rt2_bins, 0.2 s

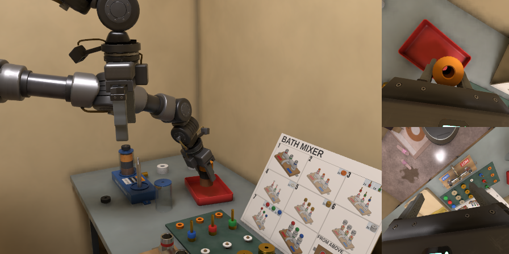R 525 -50 427, 0 0 -100, 0 100 0, 110. L 711 506 85, 35 29 -89, 64 -77 0, 44. Base. Camera 630 -770 623, 2 96 -27, 100 -3 -2

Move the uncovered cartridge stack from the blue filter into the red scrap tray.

0 128 128 128 128 128 128 0 128 127 125 128 128 128 166 128 128 128
